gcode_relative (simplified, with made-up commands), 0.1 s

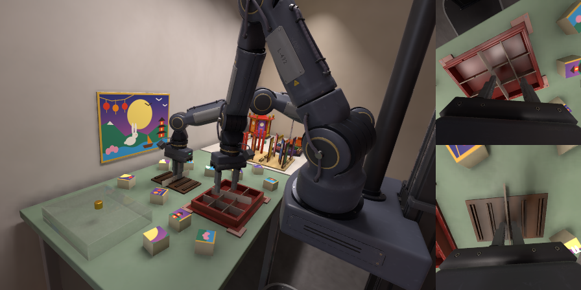R 597 126 33, 0 0 -100, 100 6 0, 14. L 348 151 80, 0 0 -100, 44 90 0, 54. Base. Camera 27 704 404, 53 -80 -27, -81 -58 10

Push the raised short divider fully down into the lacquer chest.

T2 G91 G1 X-0.9 Y-5.0 Z-0.5 A0.1 B0.1 C-9.2 S53.8
